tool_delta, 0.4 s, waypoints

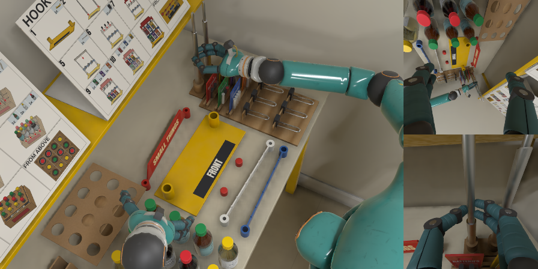R -73 1037 914, -86 21 46, 47 -1 88, 8, tips 0 -13 145, 12 13 146, -12 12 146. L -151 905 376, -6 76 64, -87 -35 34, 126, tips 0 75 145, 12 -74 147, -12 -74 147. Base. Camera 1208, -5 85 53, 100 6 0

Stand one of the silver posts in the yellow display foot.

R543498489500500500492t500523487i500481492m500482492 L500500500 B500500500
